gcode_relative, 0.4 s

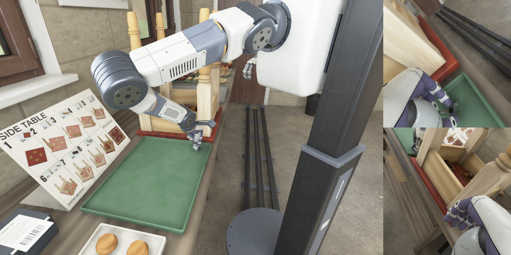R 477 -277 965, -12 7 -99, 17 98 5, 60, tips 15 9 124, 21 84 125, 4 85 126, -13 85 122, -28 87 109. L 295 243 781, 0 0 -100, -63 78 0, 4, tips 15 -33 124, 16 -61 125, 6 -44 70, -10 -40 62, -21 -39 56. Base. Camera -342 644 1284, 76 -45 -47, -52 -85 -3

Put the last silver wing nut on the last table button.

T1 G91 G1 X0.0 Y0.0 Z0.0 A0.0 B0.0 C0.0 S60.1
T2 G91 G1 X0.0 Y0.3 Z34.5 A0.0 B0.0 C0.0 S0.0
T2 M100 (thumb) 0.0 3.2 1.2
T2 M100 (index) -0.6 -3.8 0.9
T2 M100 (middle) 0.1 -0.1 -2.6
T2 M100 (ring) 0.1 0.1 -2.6
T2 M100 (little) -0.6 0.0 -1.5
